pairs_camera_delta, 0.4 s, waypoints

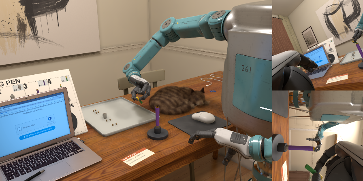R 8 43 1153, -29 78 -56, 74 -19 -64, 0, tips 18 37 105, 20 54 108, 7 45 63. L 218 178 787, -36 55 75, 80 59 -5, 96, tips 15 12 123, 21 -106 124, 4 -106 125. Base. Camera 535, -4 -95 -31

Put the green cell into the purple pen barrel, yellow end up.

R: position x=+45 y=-17 z=-54 rotation rx=-15.1 ry=-23.3 rz=+8.1 grip=+1 thumb thumb_x=+1 thumb_y=+8 thumb_z=-4 index index_x=+0 index_y=-7 index_z=-5 middle middle_x=+0 middle_y=+0 middle_z=+0 | L: position x=+0 y=+0 z=+0 | base forward=+0 left=+0 turn_left=+0.0
